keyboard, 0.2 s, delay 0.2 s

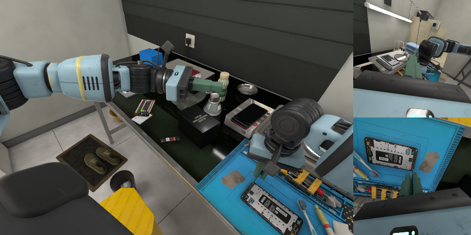R 238 431 251, -1 100 0, -92 -1 40, 7. L 104 220 367, 97 0 -23, -23 -1 -97, 0. Base. Camera 507, 0 66 75, 100 0 0

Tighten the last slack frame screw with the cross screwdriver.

R> q10 x3
